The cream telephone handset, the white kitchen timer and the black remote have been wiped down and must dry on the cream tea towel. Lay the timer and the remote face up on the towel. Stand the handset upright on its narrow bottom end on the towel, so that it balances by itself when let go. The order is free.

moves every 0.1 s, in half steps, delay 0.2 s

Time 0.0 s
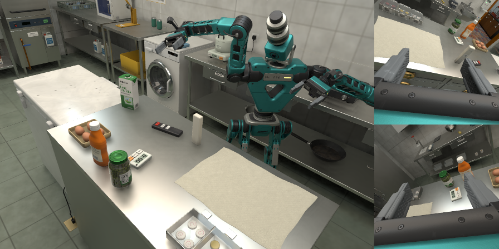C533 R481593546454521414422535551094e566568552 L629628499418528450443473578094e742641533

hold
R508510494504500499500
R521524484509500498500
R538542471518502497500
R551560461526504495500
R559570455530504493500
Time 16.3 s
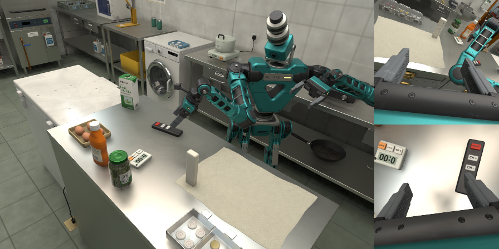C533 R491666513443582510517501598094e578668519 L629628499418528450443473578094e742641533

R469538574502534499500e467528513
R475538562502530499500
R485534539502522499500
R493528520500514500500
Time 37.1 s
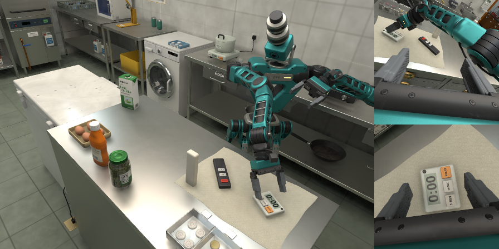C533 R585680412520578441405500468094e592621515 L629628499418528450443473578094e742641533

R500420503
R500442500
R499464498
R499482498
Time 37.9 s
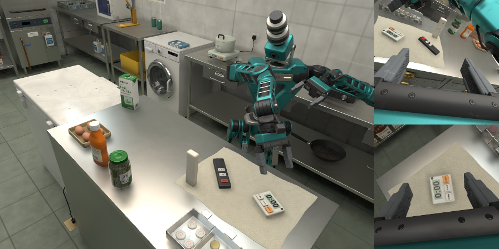C533 R585654414520579442405500468094e591610517 L629628499418528450443473578094e742641533

hold
hold
hold
hold
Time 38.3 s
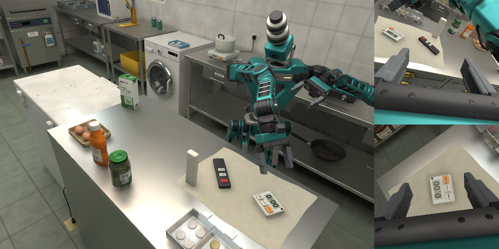C533 R585654414520579442405500468094e591610517 L629628499418528450443473578094e742641533

hold
hold
hold
hold
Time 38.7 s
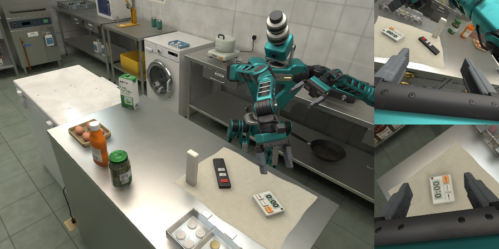C533 R585654414520579442405500468094e591610517 L629628499418528450443473578094e742641533

done
